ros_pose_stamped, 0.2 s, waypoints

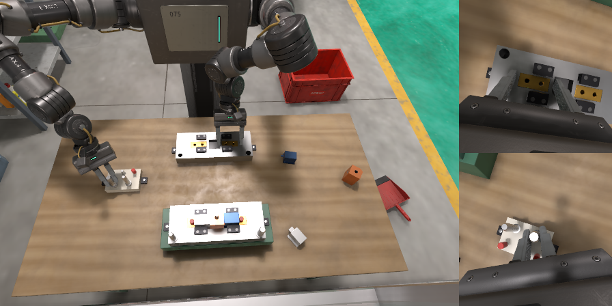R 573 -302 63, 44 24 -87, 49 -87 0, 17. L 438 101 58, 48 0 -88, -1 -100 0, 70. Camera 926 38 836, -49 7 -87, 7 100 3
right_pose: {position: {x: 0.5733, y: -0.3022, z: 0.0633}, orientation: {x: -0.934, y: -0.245, z: -0.250, w: 0.065}}
right_gripper: {position: 0.0172}
left_pose: {position: {x: 0.4377, y: 0.1007, z: 0.0578}, orientation: {x: 0.969, y: -0.005, z: 0.248, w: 0.000}}
left_gripper: {position: 0.0705}

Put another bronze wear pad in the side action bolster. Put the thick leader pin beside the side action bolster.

right_pose: {position: {x: 0.5732, y: -0.3019, z: 0.0634}, orientation: {x: -0.934, y: -0.245, z: -0.251, w: 0.065}}
right_gripper: {position: 0.0000}
left_pose: {position: {x: 0.4357, y: 0.1007, z: 0.0646}, orientation: {x: 0.969, y: -0.005, z: 0.248, w: 0.000}}
left_gripper: {position: 0.0465}
